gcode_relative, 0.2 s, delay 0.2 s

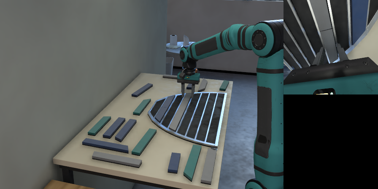R 527 -402 826, -1 1 -100, 99 14 -1, 39. Camera 70 1096 1449, 41 -84 -37, -90 -44 -1

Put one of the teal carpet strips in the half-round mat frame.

G91 G1 X-6.7 Y-14.1 Z16.7 A0.0 B0.0 C0.0 S44.1
